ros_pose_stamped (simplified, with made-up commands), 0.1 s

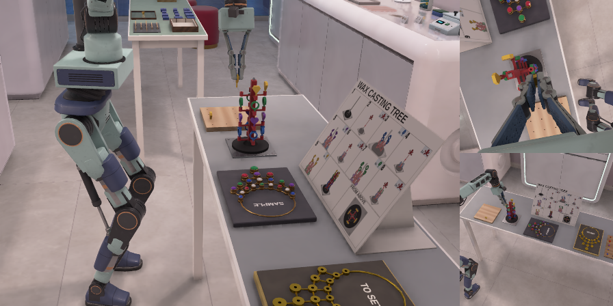R 509 -334 232, 6 -26 -96, -98 -20 -1, 6. Base. Camera 516 -1766 658, -1 90 -43, 100 3 3
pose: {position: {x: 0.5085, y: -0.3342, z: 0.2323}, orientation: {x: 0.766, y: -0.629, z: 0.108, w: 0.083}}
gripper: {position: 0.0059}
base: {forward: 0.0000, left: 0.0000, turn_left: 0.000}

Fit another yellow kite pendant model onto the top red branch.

pose: {position: {x: 0.5224, y: -0.3535, z: 0.2323}, orientation: {x: 0.765, y: -0.629, z: 0.110, w: 0.086}}
gripper: {position: 0.0040}
base: {forward: 0.0000, left: 0.0001, turn_left: 0.000}
